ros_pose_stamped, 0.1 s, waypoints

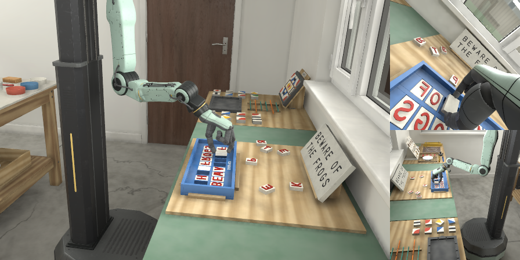R 525 -177 64, 10 -9 -99, 100 3 10, 24, tips 20 26 148, 20 84 150, 8 54 76, -13 52 67. Base. Camera 599 -1521 614, -13 93 -33, 99 15 3
pose: {position: {x: 0.5252, y: -0.1767, z: 0.0644}, orientation: {x: 0.697, y: 0.714, z: 0.000, w: 0.068}}
gripper: {position: 0.0237}
thumb: {thumb_x: 0.0196, thumb_y: 0.0263, thumb_z: 0.1483}
index: {index_x: 0.0197, index_y: 0.0844, index_z: 0.1497}
middle: {middle_x: 0.0083, middle_y: 0.0538, middle_z: 0.0758}
ring: {ring_x: -0.0134, ring_y: 0.0522, ring_z: 0.0670}
base: {forward: 0.0000, left: 0.0000, turn_left: 0.000}

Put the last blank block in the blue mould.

pose: {position: {x: 0.5250, y: -0.1764, z: 0.0574}, orientation: {x: 0.694, y: 0.715, z: 0.013, w: 0.081}}
gripper: {position: 0.0078}
thumb: {thumb_x: 0.0205, thumb_y: 0.0366, thumb_z: 0.1465}
index: {index_x: 0.0209, index_y: 0.0745, index_z: 0.1478}
middle: {middle_x: 0.0083, middle_y: 0.0530, middle_z: 0.0763}
ring: {ring_x: -0.0134, ring_y: 0.0522, ring_z: 0.0669}
base: {forward: 0.0000, left: 0.0000, turn_left: -0.001}
